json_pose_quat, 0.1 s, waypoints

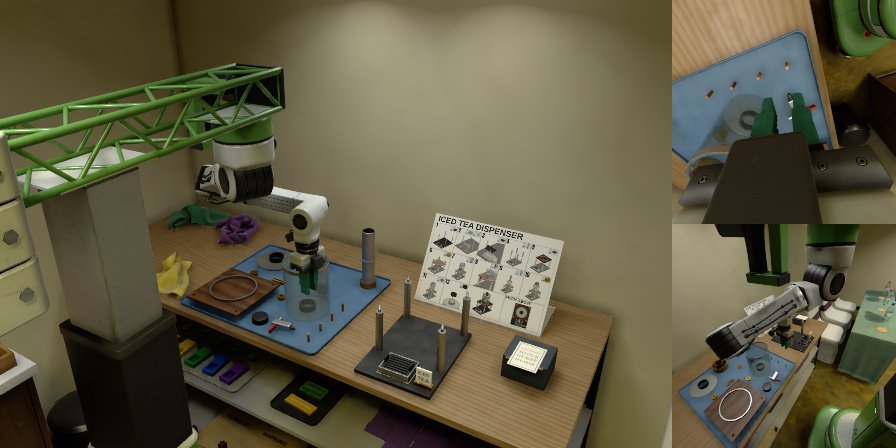R 518 -39 194, -1 -1 -100, -98 20 1, 21. Base. Camera -685 -869 1073, 77 47 -42, 51 -86 -2
{"arm": {"position": [0.518, -0.039, 0.194], "rotation": [0.006, 0.634, -0.773, 0.001], "gripper": 0.021}, "base": [0.000, 0.000, 0.000]}

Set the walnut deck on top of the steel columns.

{"arm": {"position": [0.511, -0.008, 0.194], "rotation": [0.005, 0.640, -0.768, -0.001]}}
